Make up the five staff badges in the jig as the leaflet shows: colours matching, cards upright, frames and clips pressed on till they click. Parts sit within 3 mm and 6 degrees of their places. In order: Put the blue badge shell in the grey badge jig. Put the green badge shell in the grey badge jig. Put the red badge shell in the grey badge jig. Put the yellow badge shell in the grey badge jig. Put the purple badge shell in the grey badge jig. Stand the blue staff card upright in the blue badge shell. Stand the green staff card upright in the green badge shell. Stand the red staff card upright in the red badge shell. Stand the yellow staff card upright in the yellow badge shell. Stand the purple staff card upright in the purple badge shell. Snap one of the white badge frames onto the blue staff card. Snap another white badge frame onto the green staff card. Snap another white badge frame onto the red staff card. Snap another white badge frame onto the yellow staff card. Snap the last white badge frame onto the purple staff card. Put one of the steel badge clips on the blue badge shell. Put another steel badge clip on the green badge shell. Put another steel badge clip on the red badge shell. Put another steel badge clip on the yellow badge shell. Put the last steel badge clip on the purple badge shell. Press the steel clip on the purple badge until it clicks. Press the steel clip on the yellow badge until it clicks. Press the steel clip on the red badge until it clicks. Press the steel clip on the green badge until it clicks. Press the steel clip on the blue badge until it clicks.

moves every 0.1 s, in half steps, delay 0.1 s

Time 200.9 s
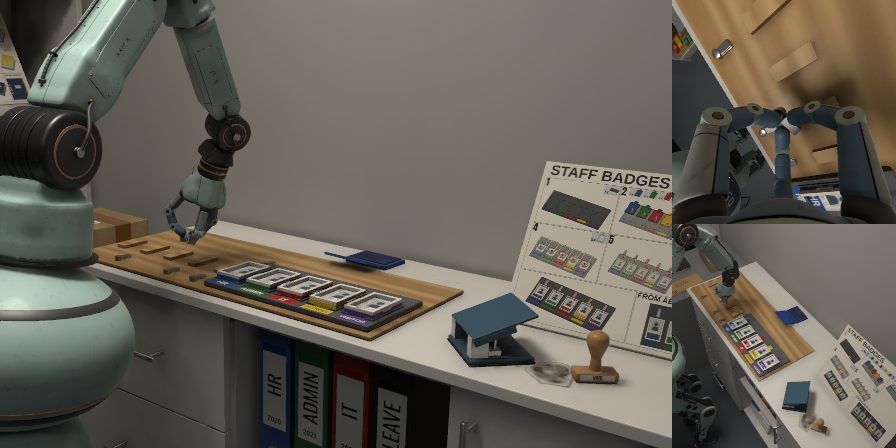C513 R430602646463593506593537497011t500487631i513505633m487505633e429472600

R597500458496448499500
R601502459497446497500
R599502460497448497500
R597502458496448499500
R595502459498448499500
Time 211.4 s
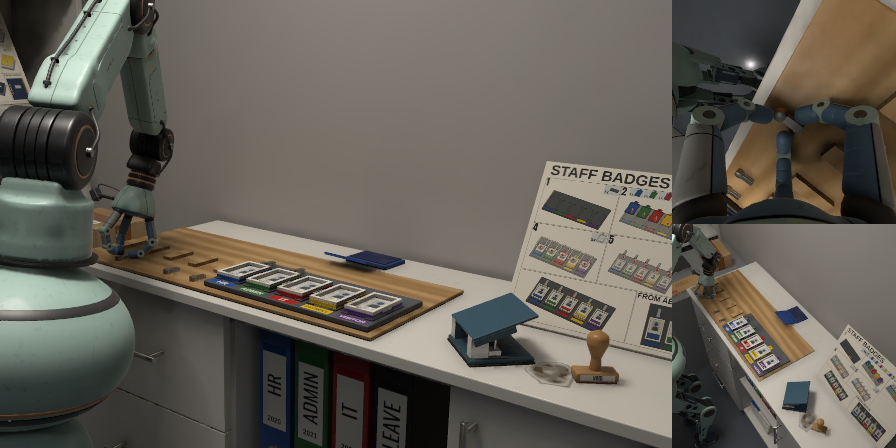C513 R388613655477593470555538574026t500479632i518510632m483510632e403486621

Rt500500501i500500501m499500501
R500500500499500502500
hold
hold
Rt500505500i496497500m505498500
hold
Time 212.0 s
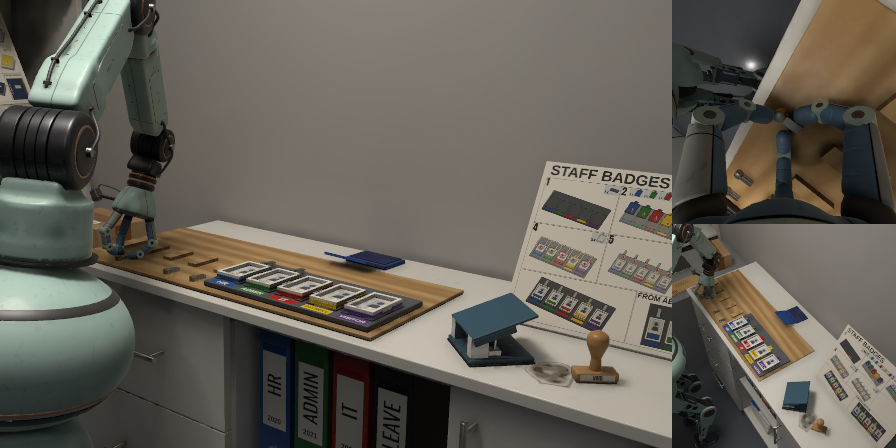C513 R388613655477592469555539574024t500480633i517510633m483510633e403486622

Rt500505500i495497500m505497500
Rt500504500i495498500m505497500
Rt500504500i495498500
Rt500504500i499500500m501499500
Rt500500499i497499498m503499498
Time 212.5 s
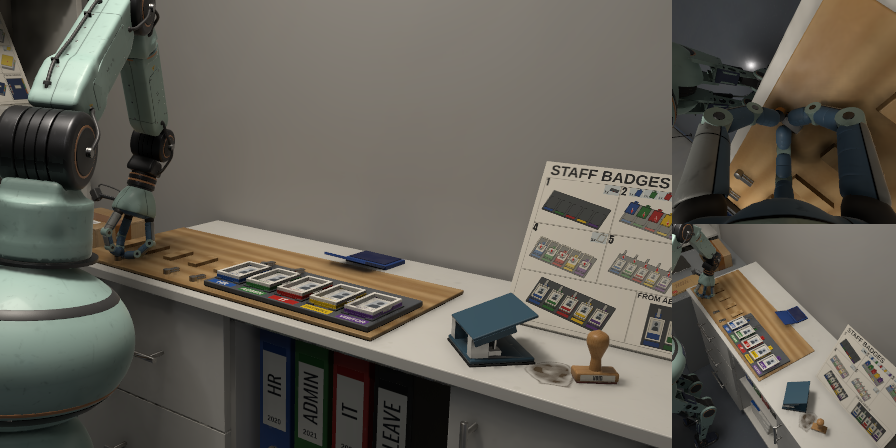C513 R388613655477592469555539574011t500487633i512506634m488506634e403486622

Rt500500498i496498497m505498496
hold
Ri496499497
hold
hold
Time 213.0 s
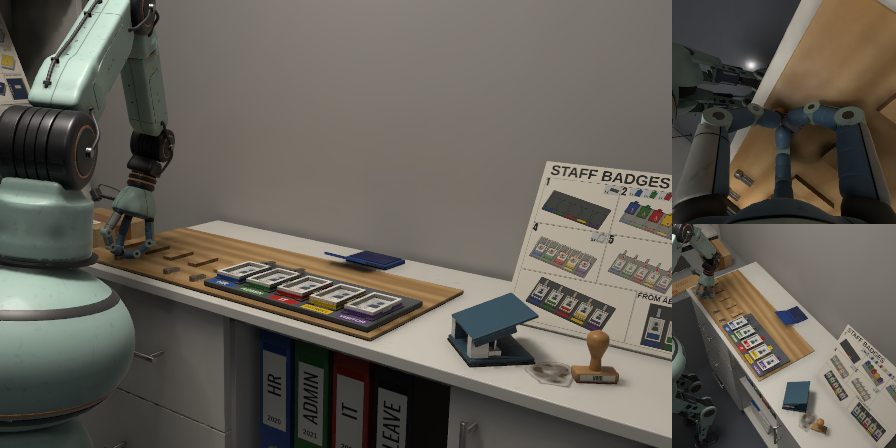C513 R388613655477592469555539574010t500487631i512505632m488505633e403486622

R500498500
R500496500
R500490500
R500484500
R500474500
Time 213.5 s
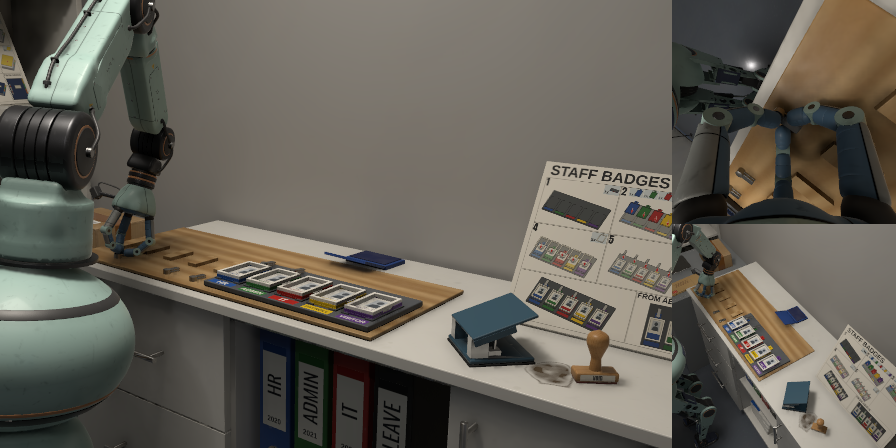C513 R388611655477592469555539574010t500487631i512505632m488505633e403485621

R505466498
R527460488
R552458480
R576472470
R592488462
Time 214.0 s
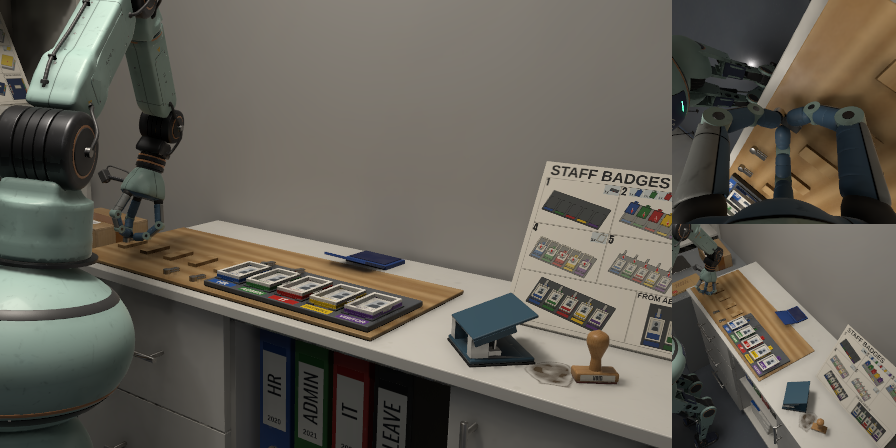C513 R398602650476592470555538575010t500487631i512505632m488505633e408477614

R599496460501502498500
R599500460
R601500459
R599500460
R599500460
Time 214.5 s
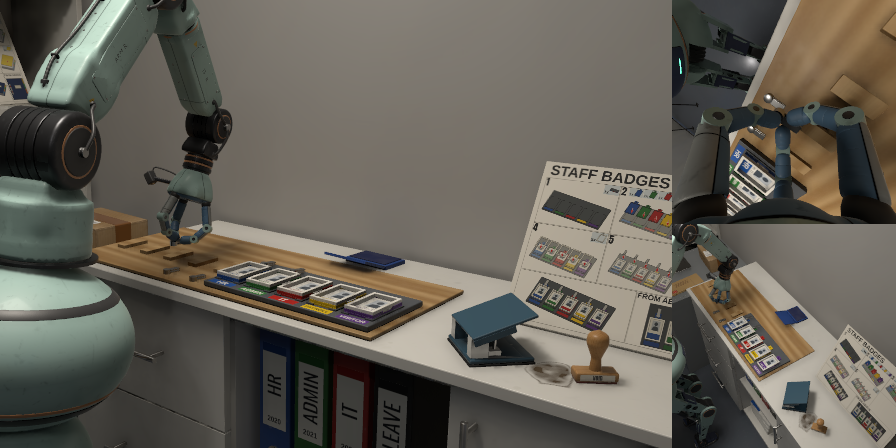C513 R426601639476593471555538574010t500487631i512505632m488505633e421475607

R599500460499502497500
R599500460
R599502460
R599502460
R596500462501502498500
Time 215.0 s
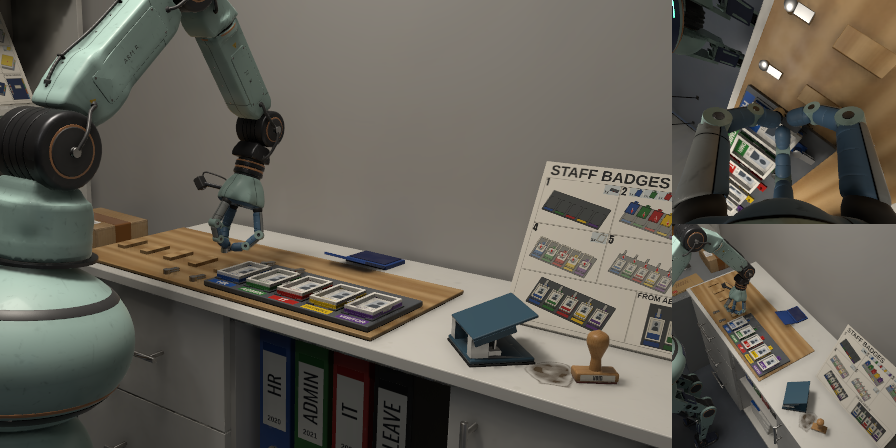C513 R453602628476593471556538573010t500487631i512505632m488505633e434477601

R599500460
R601500459
R599500460
R596500462
R594500461
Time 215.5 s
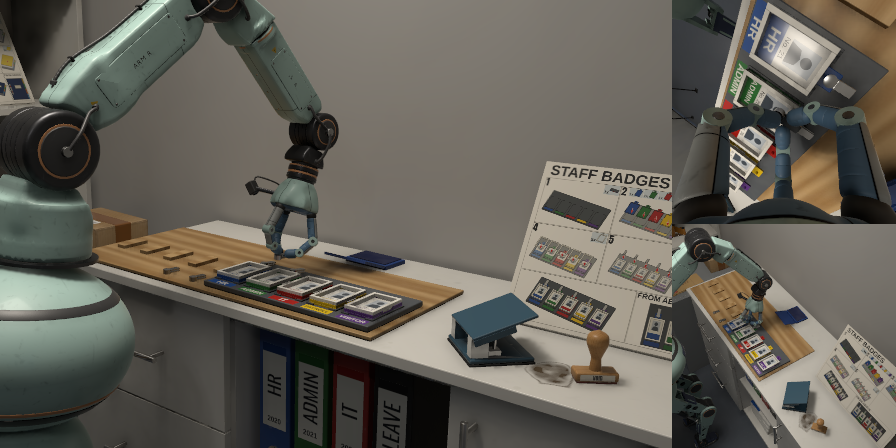C513 R480601617476593472557537573010t500487631i512505632m488505633e447482595

R589502463501502498500
R571512472
R550520479
R527520488
R510516497
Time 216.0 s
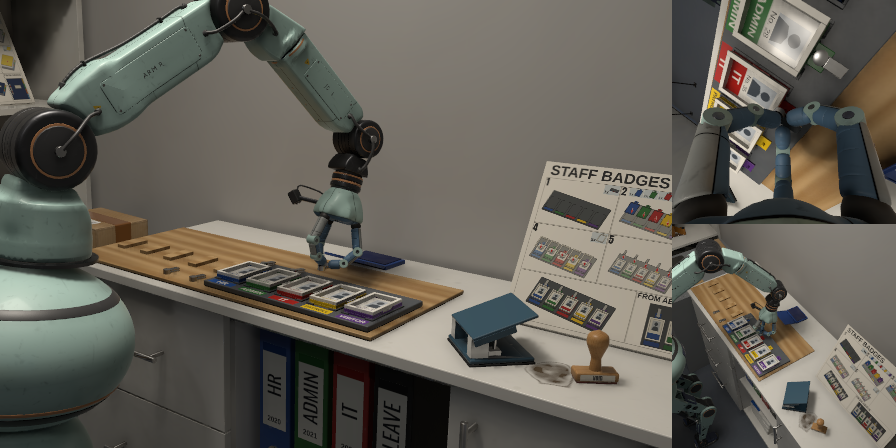C513 R497605610476593472558536573010t500487631i512505632m488505633e457489592

R500510500
hold
R499500502
hold
R500500500
hold
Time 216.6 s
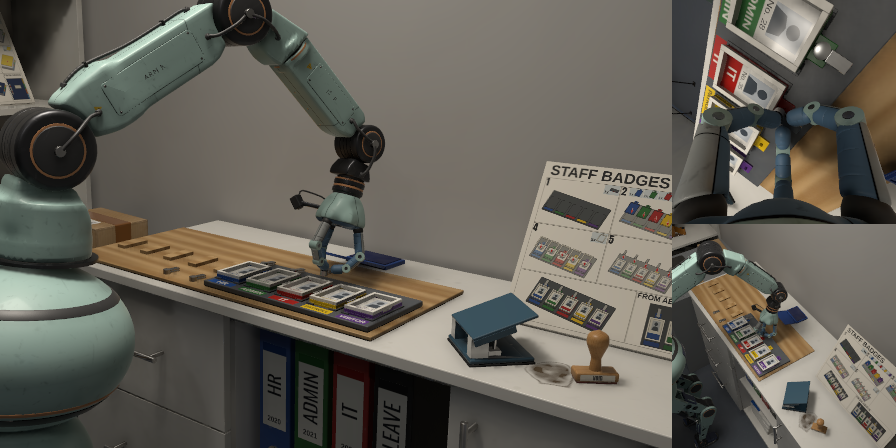C513 R497606610477593472558536573010t500487631i512505632m488505633e457490592

hold
R499508502
R499516504500502500500
R499516502
R500510500
R500506500
R500508500
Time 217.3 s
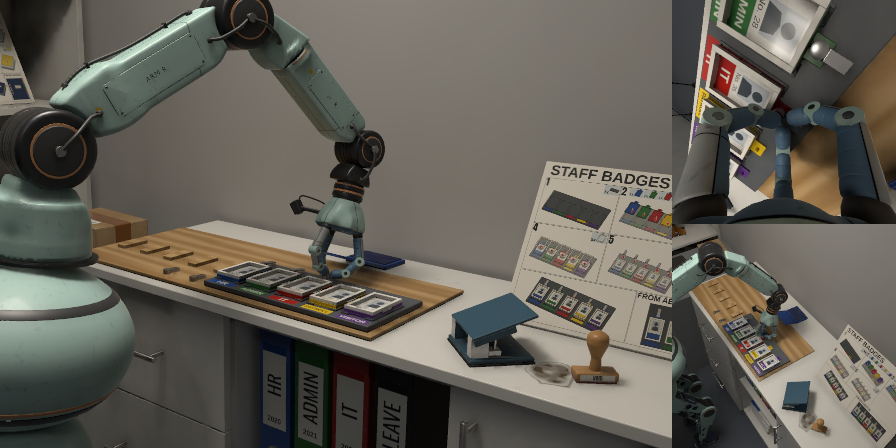C513 R497609611476593472559536572010t500487630i512505632m488505633e458492593

R500506500
hold
hold
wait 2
Rt500499501i497500499m503500498
R500498500t500494502i502503500m498503499
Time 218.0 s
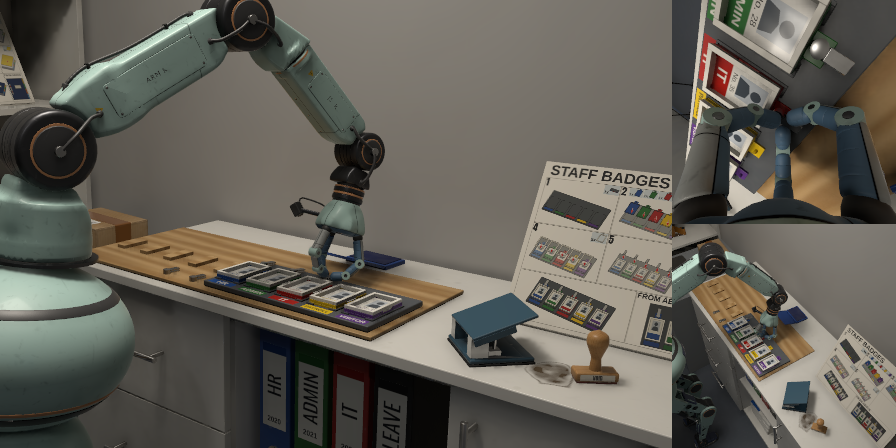C513 R497610611476593472559536572010t500487631i512505632m488505633e458492593

Rt500489502i507506500m493506499
R500500500t500489501i509507500m491506500
Rm492505501
Rt500497500
hold
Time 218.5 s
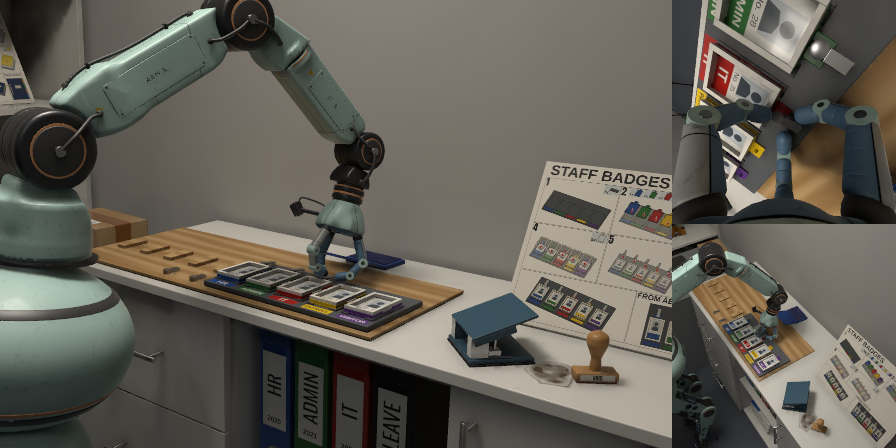C513 R497610611476593472559536572032t500475632i520512632m480512632e458492593

hold
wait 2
R500498500
R500496500
R500490500
R500484500
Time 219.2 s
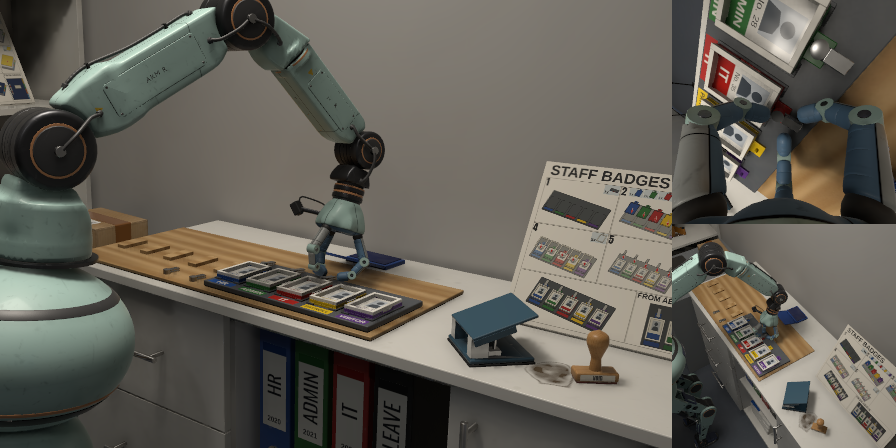C513 R497608611476593473559536572034t500475632i521512632m478513633e458491593

R500476500
R500468500
R486470504
R460482511
R431490520
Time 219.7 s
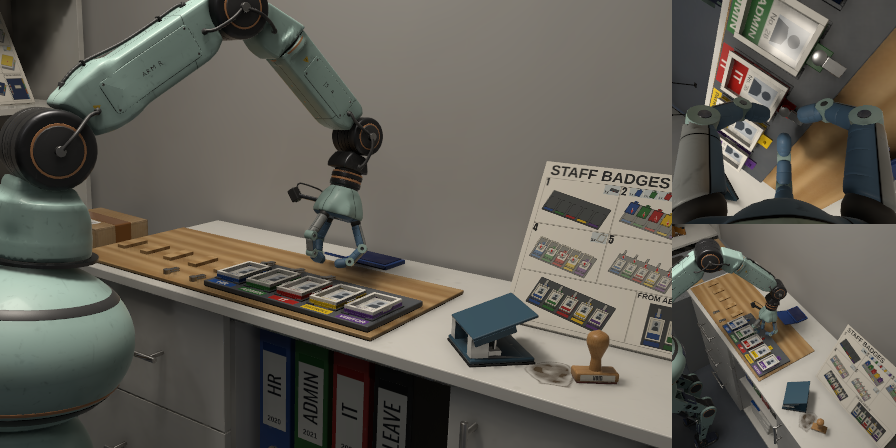C513 R493602612477593473559536572034t500475632i521512632m478513633e454486592

R410496526
R398498530
R394500531497500501500
R396500531
R396500531
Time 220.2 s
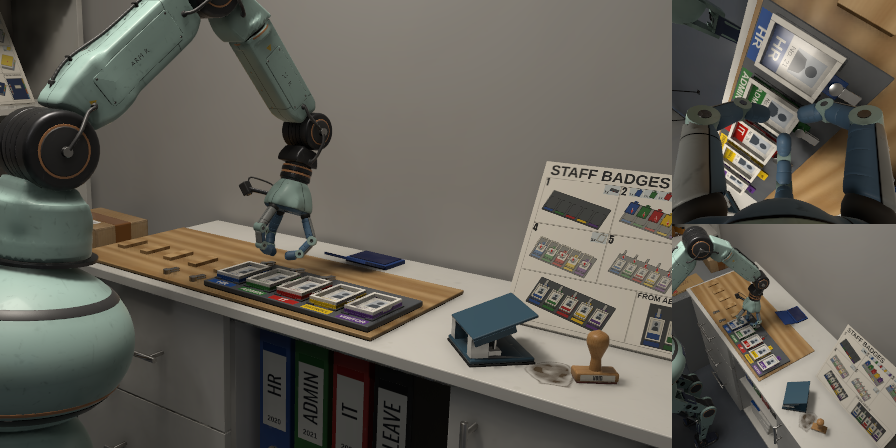C513 R466601620477593471559537572034t500475632i521512632m478513633e440478597

R398500530
R396500529
R394500531
R396500531
R399506528499502502500
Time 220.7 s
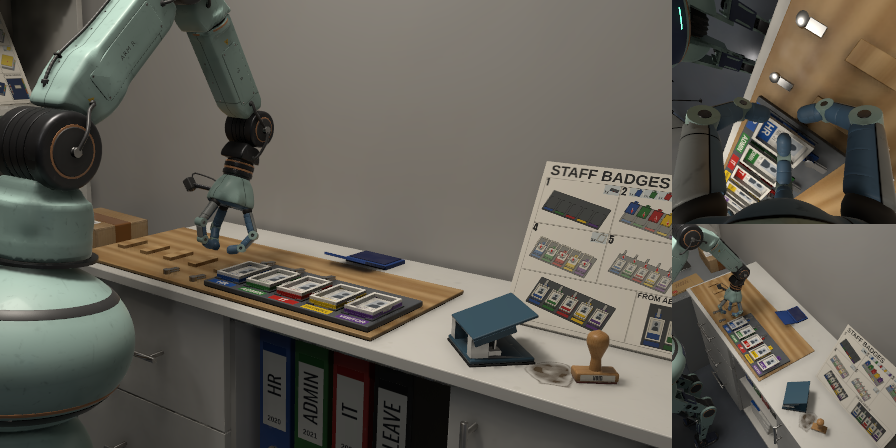C513 R438601628477593471559537572034t500475632i521512632m478513633e427473601

R403514528
R415524525
R433532521
R457530513501500503500
R482522504
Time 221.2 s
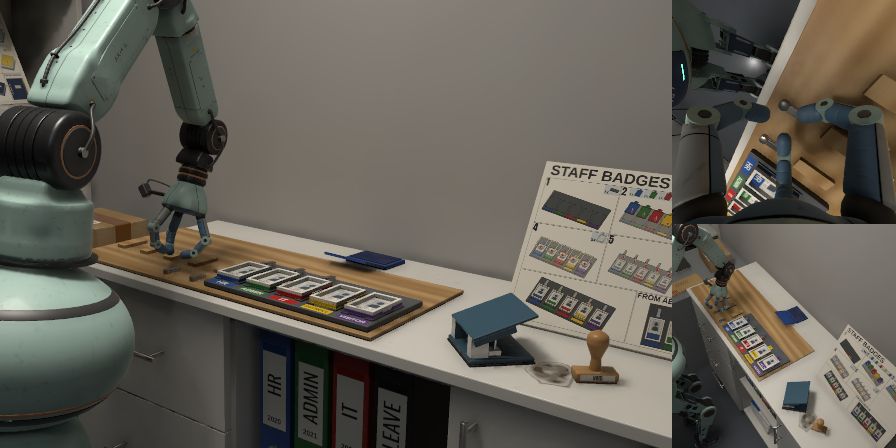C513 R417608634476593471559538571034t500475632i521512632m478513633e419476609

R498514499
R502506501
hold
R500500500
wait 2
R506506496500494500500t500504500i497498500m503498500
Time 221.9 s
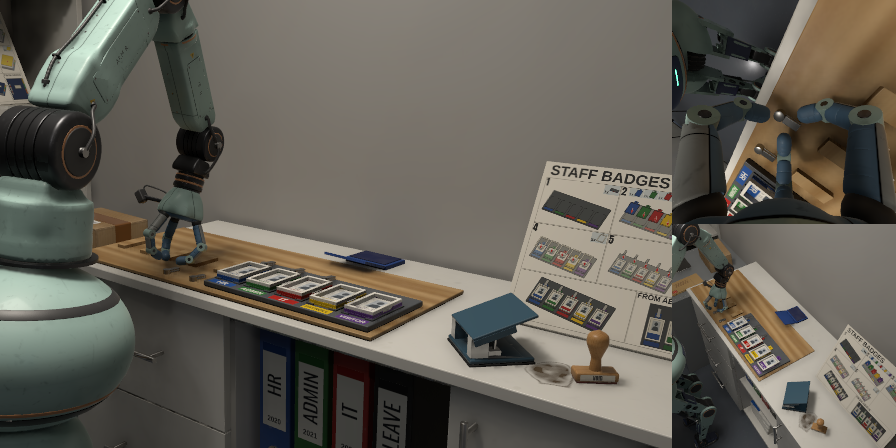C513 R417610634476593471559538571034t500475632i521512632m478513633e419477610

R510512491500488500500t500503499i498498499m503498498
R507516492t500503500i497498500m503498500
R503514497498496499500t500501499i498499499m502499499
R501510498t500501501i499500501m501499501
R500506500t500501499i498499499m502499499
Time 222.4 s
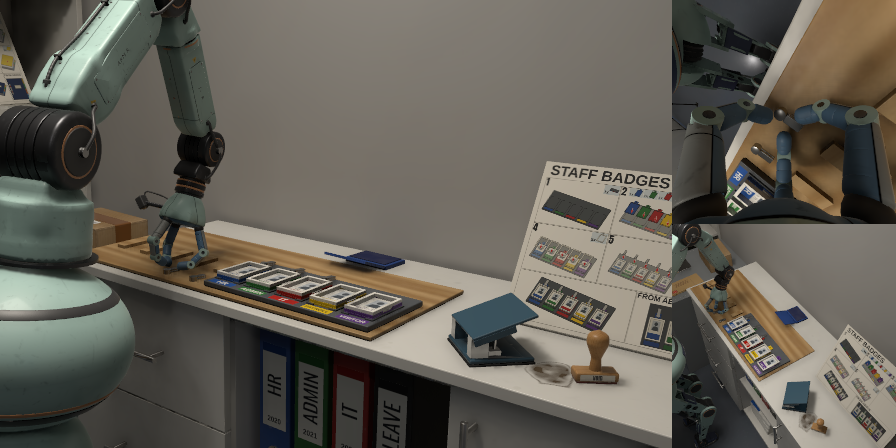C513 R418613632478592469555538575026t500478632i518510632m482511632e420479611

Rt500499501i501500501m500500501
Rt500500501i500500501
Rt500500501
hold
Rt500506500i495497500m505497500
Rt500510500
Rt500505500i495497500
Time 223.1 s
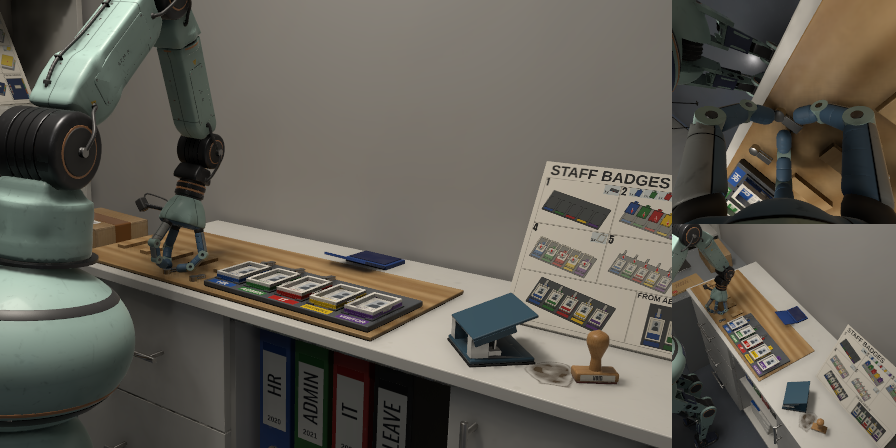C513 R418613632478592469555538575018t500484633i515509633m485509633e420479612

Rt500504500i495497500m505497500
Rt500500499i498499499m502499499
Rt500503498i496498497m504498497
hold
hold
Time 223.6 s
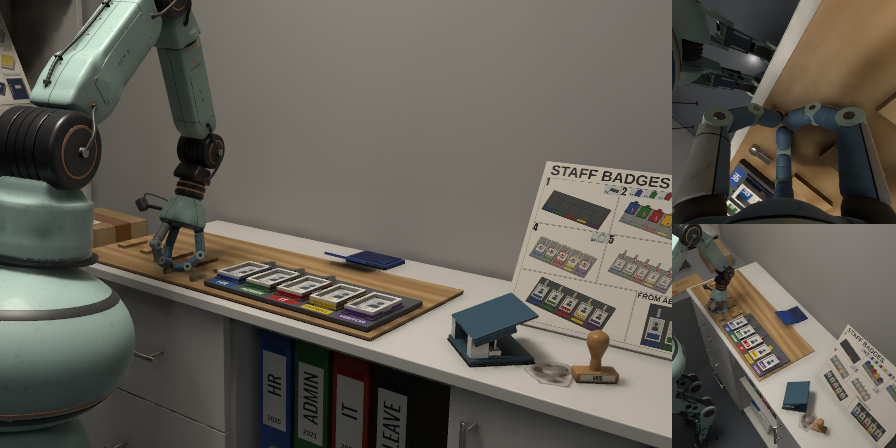C513 R418613632478592469555538575010t500488631i512506632m487506632e420479612

hold
hold
hold
R500496500
R500490500
R500484500
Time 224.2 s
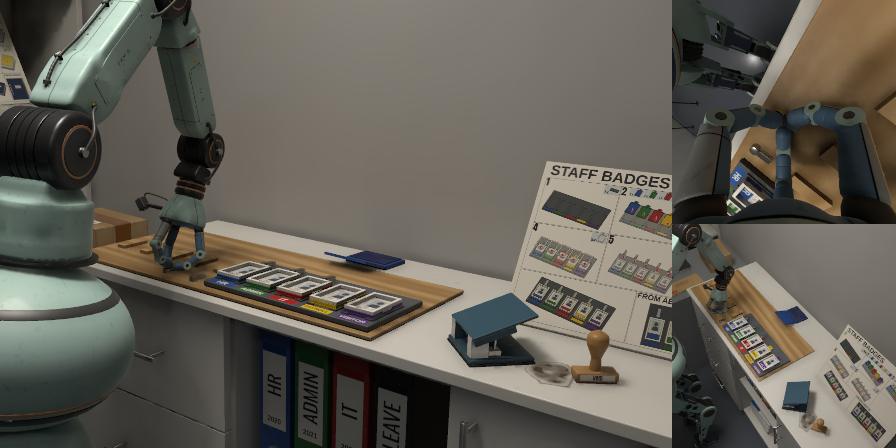C513 R418612632478592469555538575010t500489631i512506632m487506632e420478611

R500474500
R505466498
R524460492
R548462483
R572474475
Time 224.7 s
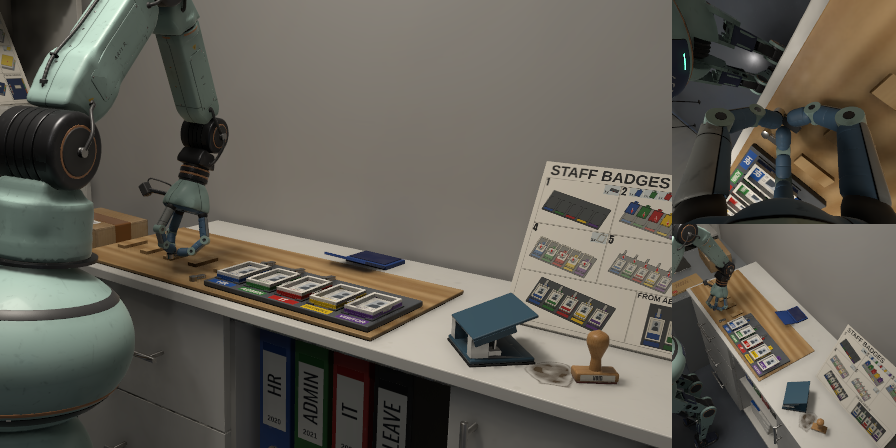C513 R424603630478592469554538575009t500489631i512506632m487506632e421473605

R587486469500502500500
R592494467
R595500465
R595502465501500498500
R595500465
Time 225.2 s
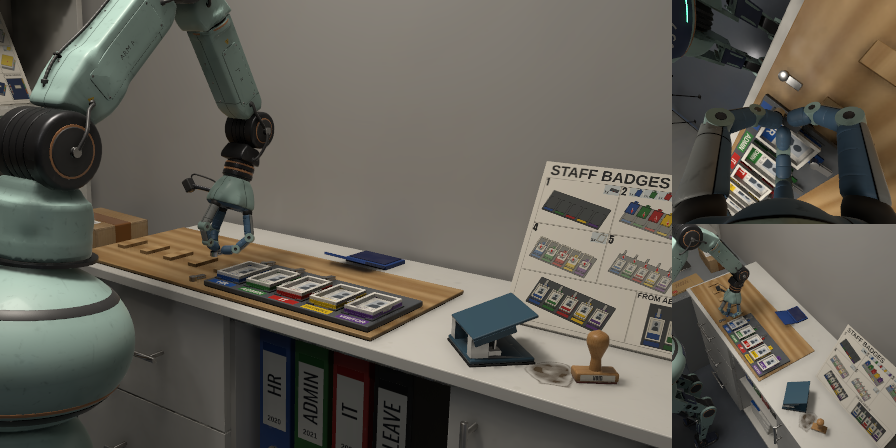C513 R451601620477593470555538574009t500489631i512506632m487506632e432473598

R592500467
R595500465500500500500
R595500465
R595500465501502498500
R595500465
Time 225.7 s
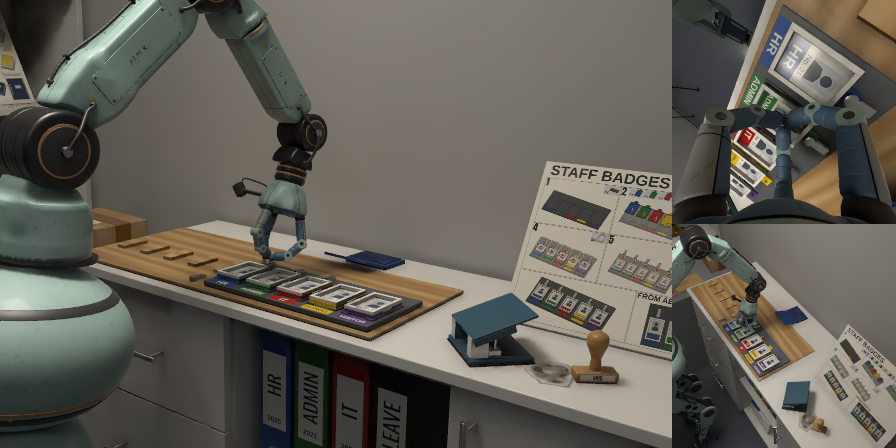C513 R475601612476593471556537574009t500489631i512506632m487506632e445478593

R595500465
R594500467
R592500467
R588500467
R583502470501502498500
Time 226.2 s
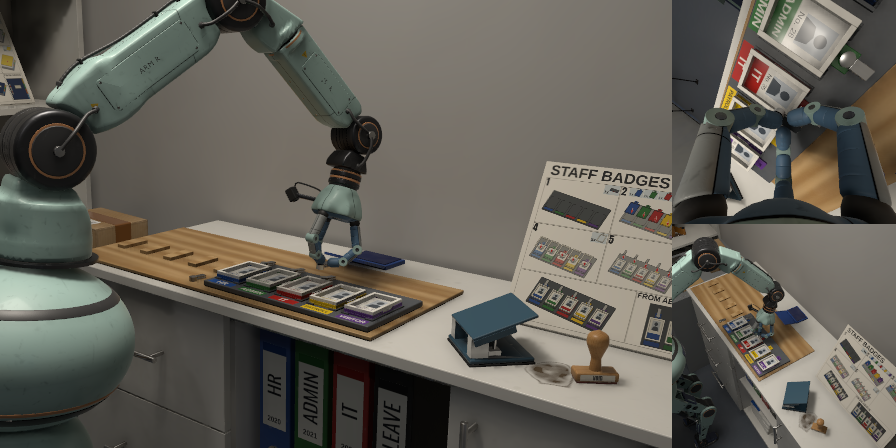C513 R500601603477593471556537574009t500489631i512506632m487506632e457487588

R567512477
R551522482
R527522490
R508516496
R500510500
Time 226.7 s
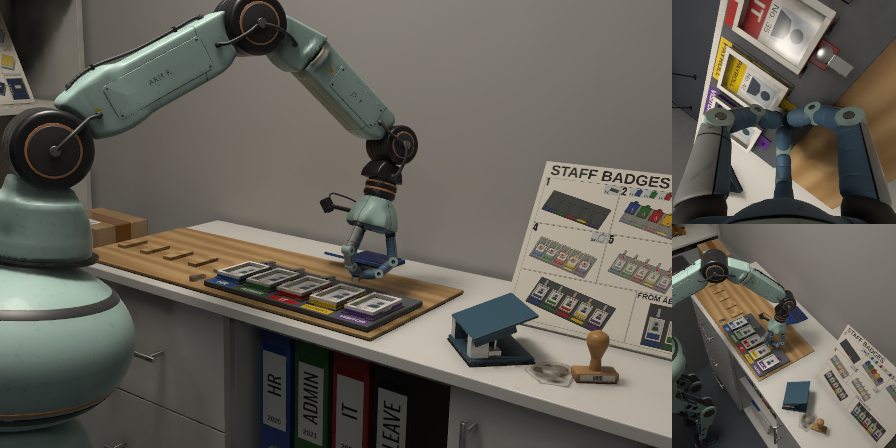C513 R512606598477593472557536574009t500489631i512506632m487506632e464494586

hold
hold
hold
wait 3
R501508503500508500500
R502514505500514500500
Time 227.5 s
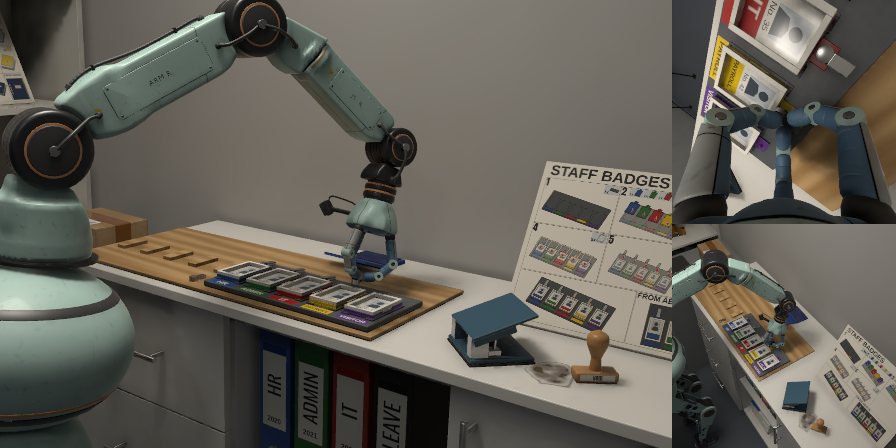C513 R512606599477593472558536573009t500489631i512506632m487506632e464495586

R503514503500510500500
R502510501
R500508500
R500508500
hold
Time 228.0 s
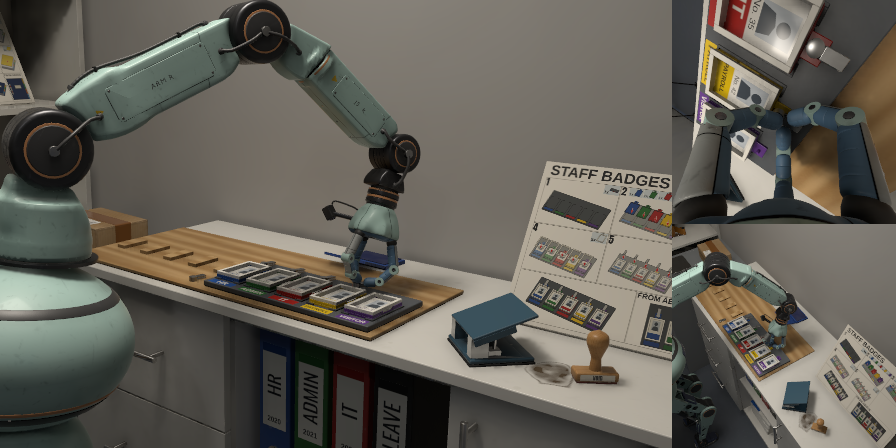C513 R512609599475593473562536570009t500490629i512506632m488506632e466497587

R500506500
hold
R500498500m504499498
hold
hold
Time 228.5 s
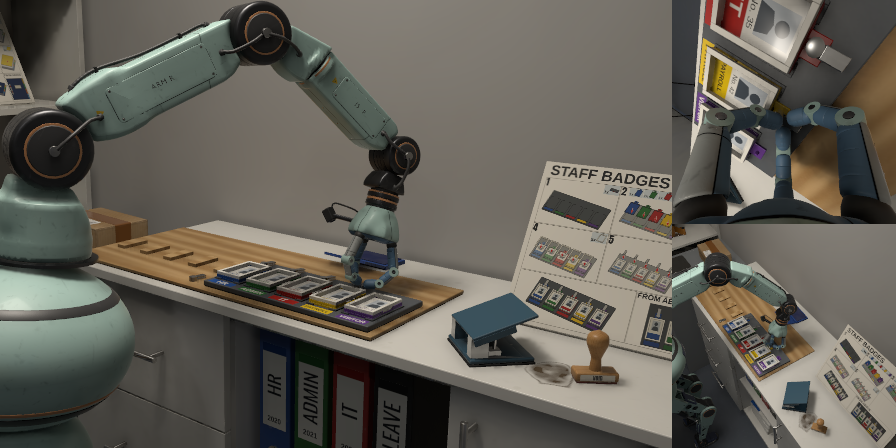C513 R512610599475593473562536570009t500489630i512505632m488506632e466497587

Rm503499499
Rt500499501i497500499
hold
Rt500496501i500502499m500501499
Rt500490502i506505500m495504500
